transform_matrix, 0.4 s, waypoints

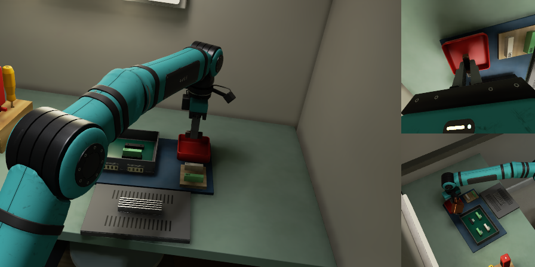R 788 -578 76, 0 0 -100, -97 24 1, 11. Camera -189 -276 653, 83 -27 -49, -24 -96 12
matrix: -0.236 -0.972 -0.005 0.788 -0.972 0.236 0.003 -0.578 -0.001 0.005 -1.000 0.076; gripper: 0.011

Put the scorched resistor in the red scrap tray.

matrix: -0.234 -0.972 -0.002 0.786 -0.972 0.234 0.000 -0.586 0.001 0.002 -1.000 0.057; gripper: 0.000
